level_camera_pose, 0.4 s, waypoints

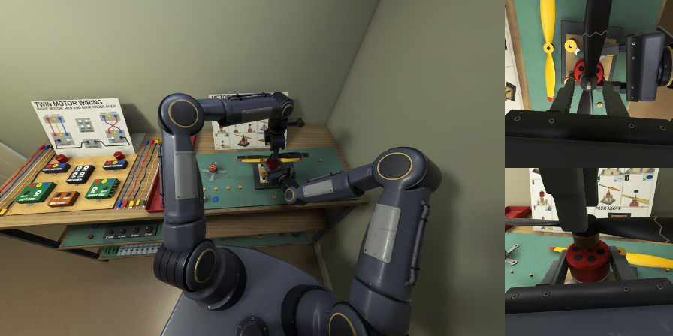R 91 602 500, -32 26 91, 94 0 33, 57. L 91 527 497, 0 100 0, 9 0 -100, 42. Base. Head 20 52. Camera 716, 0 79 62, 100 0 0
R523650375468526591594500533057 L523632374500600500509500400042 B500500500 E500500

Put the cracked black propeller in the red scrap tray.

R523650375468526591594500533047 L523635374500600500509500400042 E499500
